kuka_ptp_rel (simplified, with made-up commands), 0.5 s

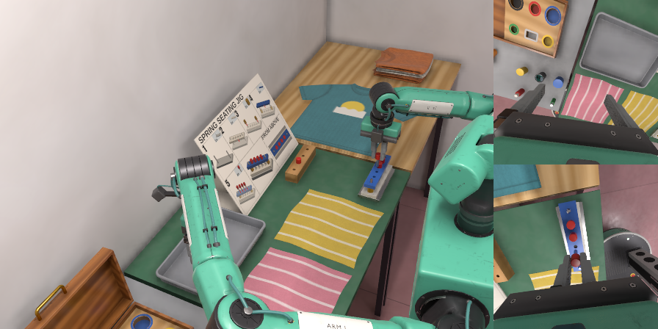R joints 103 107 -88 132 -83 103 -56, 308 -502 131, -1 0 -100, -99 15 1, 17. L joints 112 25 -94 83 109 -98 59, 624 99 260, 0 0 -100, 0 -100 0, 110. Torso joints 478. Base. Camera 171 901 1200, 30 -73 -62, -94 -33 -6

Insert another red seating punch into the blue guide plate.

R: PTP_REL {A1 -2.12, A2 1.00, A3 -3.85, A4 0.61, A5 -3.62, A6 -4.72, A7 -0.78}
R: GRIP(13.2)
